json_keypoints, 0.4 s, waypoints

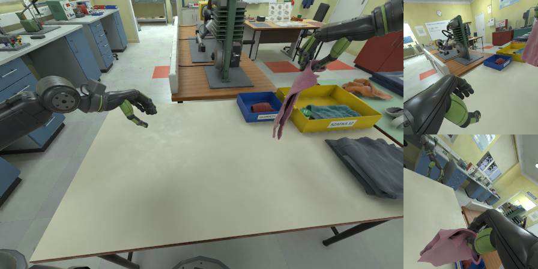R 599 -203 354, 18 20 -96, 40 88 26, 3, tips 13 40 123, 21 57 125, 4 58 125, -13 53 122, -28 55 109. L 478 258 209, 13 -48 -87, -97 11 -20, 42, tips 15 -18 125, 21 -75 126, 4 -75 125, -13 -76 122, -28 -78 109. Base. Head 10 44. Camera 103 15 528, 71 12 -70, 17 -98 0
{"right": {"points": [577.3, -226.5, 469.7, 594.2, -212.8, 351.1, 603.4, -192.6, 357.0], "thumb": [13.5, 39.6, 123.0], "index": [20.9, 57.3, 125.4], "middle": [4.3, 58.0, 125.2], "ring": [-12.6, 52.9, 121.7], "little": [-27.7, 54.5, 109.3]}, "left": {"points": [462.4, 316.1, 312.6, 447.3, 261.6, 202.3, 507.9, 254.6, 215.0], "thumb": [15.2, -18.0, 124.5], "index": [20.9, -75.2, 125.6], "middle": [4.0, -75.3, 125.5], "ring": [-12.5, -75.6, 121.6], "little": [-27.6, -77.7, 109.2]}, "base": [0.0, 0.0, 0.000], "head": [0.174, 0.768]}

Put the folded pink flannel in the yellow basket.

{"right": {"points": [582.8, -243.0, 470.0, 601.0, -229.8, 351.7, 609.6, -212.4, 356.6], "thumb": [16.8, 54.4, 117.2], "index": [20.1, 48.7, 122.1], "middle": [3.7, 53.6, 123.6], "ring": [-12.6, 53.1, 121.5], "little": [-27.6, 54.5, 109.3]}, "left": {"points": [462.4, 315.8, 312.6, 447.5, 261.2, 202.3, 507.7, 254.3, 215.0], "thumb": [15.4, -17.8, 124.5], "index": [20.9, -75.3, 125.6], "middle": [4.0, -75.3, 125.4], "ring": [-12.5, -75.7, 121.6], "little": [-27.6, -77.9, 109.1]}, "base": [0.0, -0.2, 0.000], "head": [0.176, 0.768]}
